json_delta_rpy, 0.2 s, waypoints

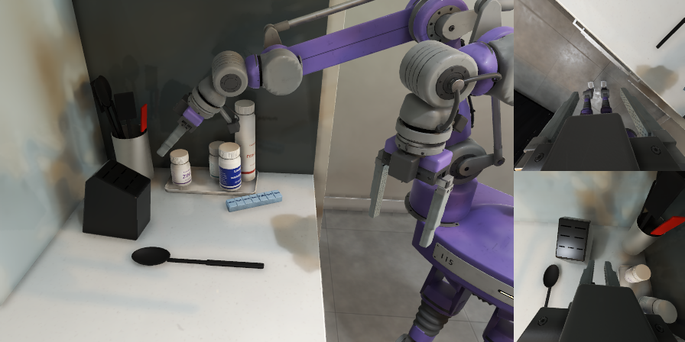R 532 -584 189, 43 -49 -76, -75 -66 1, 19. L 408 -65 227, 0 0 -100, 0 -100 0, 80. Camera 892 159 621, -55 -65 -53, -76 65 0

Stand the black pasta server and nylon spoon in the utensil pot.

{"right": {"position": {"x": 14.4, "y": 36.1, "z": -24.9}, "rotation": {"roll": 6.7, "pitch": 6.2, "yaw": 0.9}}, "left": {"position": {"x": 0.0, "y": -0.2, "z": -0.1}}}
